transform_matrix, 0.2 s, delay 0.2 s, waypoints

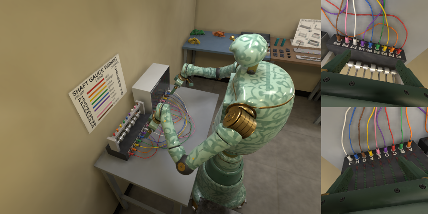R 496 -229 180, 46 2 -89, -1 100 2, 110. L 494 203 179, 44 1 -90, -1 100 0, 110. Base. Camera 121 799 1014, 32 -65 -68, -92 -40 -5
right matrix: -0.888 -0.010 0.459 0.496 -0.001 1.000 0.020 -0.229 -0.459 0.017 -0.888 0.180; gripper: 0.110
left matrix: -0.896 -0.010 0.444 0.494 -0.009 1.000 0.005 0.203 -0.444 0.001 -0.896 0.179; gripper: 0.110
base: 0.000 0.000 0.000

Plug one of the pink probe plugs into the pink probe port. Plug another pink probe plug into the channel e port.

right matrix: -0.892 -0.010 0.453 0.496 -0.002 1.000 0.018 -0.230 -0.453 0.016 -0.892 0.180
left matrix: -0.899 -0.015 0.437 0.494 -0.012 1.000 0.010 0.204 -0.437 0.003 -0.899 0.180
